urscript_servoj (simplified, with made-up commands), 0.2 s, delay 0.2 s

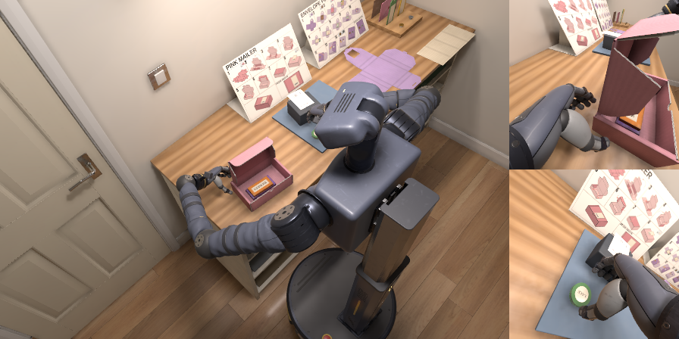R joints 17 67 -40 119 29 -61 59, 471 -329 899, 0 0 -100, 99 -12 0, 69, tips 15 5 125, 21 89 125, 4 89 125, -13 90 121, -28 91 108. L joints 47 33 -57 62 110 -67 -31, 535 124 877, -50 -41 -77, -63 78 0, 72, tips 15 -4 124, 21 -90 125, 4 -90 126, -13 -91 121, -27 -93 108. Torso joints 769. Base. Camera -248 535 2184, 48 -33 -82, -68 -73 -11
right: servoj([0.2950, 1.1732, -0.6924, 2.0770, 0.5136, -1.0584, 1.0244])
right: rq_move(71)
right: set_thumb([0.015, 0.005, 0.125])
right: set_index([0.021, 0.089, 0.125])
right: set_middle([0.004, 0.089, 0.125])
right: set_ring([-0.013, 0.090, 0.121])
right: set_little([-0.028, 0.091, 0.108])
left: servoj([0.8282, 0.5738, -0.9929, 1.0852, 1.9134, -1.1754, -0.5490])
left: rq_move(65)
left: set_thumb([0.015, -0.004, 0.124])
left: set_index([0.021, -0.090, 0.125])
left: set_middle([0.004, -0.090, 0.126])
left: set_ring([-0.013, -0.091, 0.121])
left: set_little([-0.027, -0.093, 0.108])
set_torso([0.769])
set_base([0.000, 0.000, 0.0000])

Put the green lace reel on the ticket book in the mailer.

right: servoj([0.2306, 1.1014, -0.7265, 1.9792, 0.4002, -0.9728, 1.0408])
right: rq_move(96)
right: set_thumb([0.015, 0.009, 0.125])
right: set_index([0.021, 0.084, 0.125])
right: set_middle([0.004, 0.084, 0.125])
right: set_ring([-0.013, 0.085, 0.121])
right: set_little([-0.028, 0.084, 0.109])
left: rq_move(64)
left: set_thumb([0.015, -0.003, 0.124])
left: set_index([0.021, -0.090, 0.126])
left: set_middle([0.004, -0.091, 0.126])
set_base([0.000, 0.000, 0.0002])
